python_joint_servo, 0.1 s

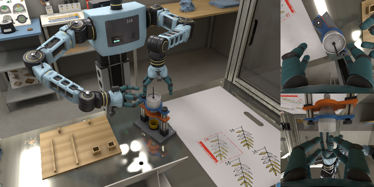R joints 69 64 -88 93 -12 52 -12, 497 -130 230, 10 98 -18, -100 10 -1, 30, tips 19 -23 131, 19 23 131, -19 23 131, -19 -23 131. L joints 89 5 -82 70 -94 97 -53, 500 -32 219, -1 1 -100, -47 -88 0, 100, tips 18 58 131, 19 -58 131, -19 -57 131, -19 58 131. Torso joints 722. Base. Camera 1208 -498 794, -72 39 -57, 49 87 -4
right.servo_j([1.213, 1.111, -1.535, 1.628, -0.203, 0.908, -0.217])
right.gripper.move(0.030)
right.move_thumb(0.019, -0.023, 0.131)
right.move_index(0.019, 0.023, 0.131)
right.move_middle(-0.019, 0.023, 0.131)
right.move_ring(-0.019, -0.023, 0.131)
left.servo_j([1.549, 0.085, -1.439, 1.226, -1.632, 1.691, -0.929])
left.gripper.move(0.100)
left.move_thumb(0.018, 0.058, 0.131)
left.move_index(0.019, -0.058, 0.131)
left.move_middle(-0.019, -0.057, 0.131)
left.move_ring(-0.019, 0.058, 0.131)
torso.move(0.722)
base.move(0.000, 0.000, 0.000)

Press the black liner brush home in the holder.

right.servo_j([1.383, 1.204, -1.603, 1.663, -0.437, 0.971, 0.020])
right.move_middle(-0.019, 0.024, 0.131)
left.servo_j([1.518, -0.002, -1.470, 1.122, -1.664, 1.636, -0.948])
left.move_middle(-0.019, -0.058, 0.131)
